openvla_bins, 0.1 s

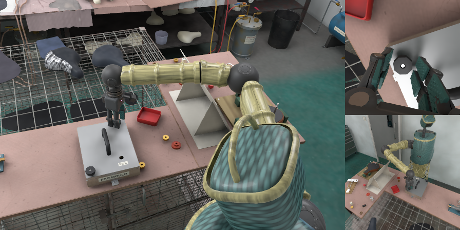R -239 19 1330, -7 72 69, -27 65 -71, 46. Base. Camera 1906, 7 -72 -69

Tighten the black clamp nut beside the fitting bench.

128 128 128 128 128 128 105 128 128 128
